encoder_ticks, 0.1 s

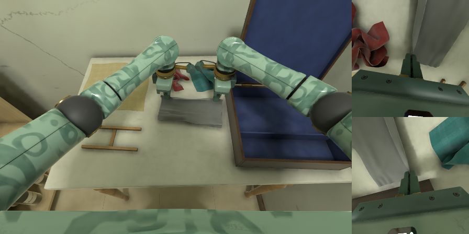R joints 64 22 -67 71 94 -109 -5, 547 -157 45, -1 0 -100, 99 -13 -1, 2. L joints 61 -2 -51 52 76 -114 -20, 559 35 43, 0 0 -100, -99 13 0, 2. Torso joints 344. Base. Head 0 58. Camera 133 0 566, 53 0 -85, 0 -100 0
2780,2298,1290,2853,3117,812,1992,2,2742,2022,1462,2642,2914,750,1820,2,344,0,0,2048,2048,2708

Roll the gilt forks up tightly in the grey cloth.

2769,2285,1292,2819,3088,841,1960,4,2745,2010,1456,2596,2887,799,1779,4,344,0,0,2048,2049,2708
